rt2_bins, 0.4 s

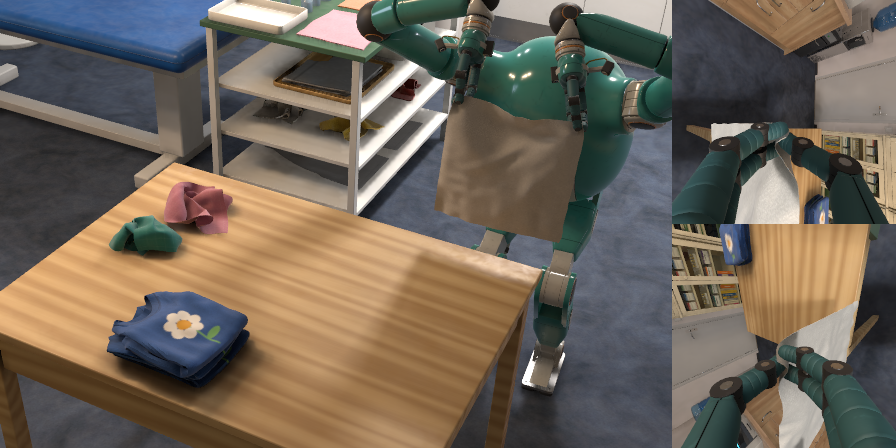R 543 -93 1118, 70 11 -70, -71 1 -70, 0, tips 0 -5 146, 12 2 146, -12 4 147. L 543 156 1117, 66 37 -66, 71 -1 70, 0, tips 0 3 142, 12 -4 144, -12 -7 145. Base. Camera 2283 458 1978, -75 -36 -55, -45 89 2

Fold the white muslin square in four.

0 127 127 101 128 128 128 255 128 128 128 128 128 128 128 128 128 128 130 101 128 128 128 255 128 128 128 128 128 128 128 128 128 128 128 128
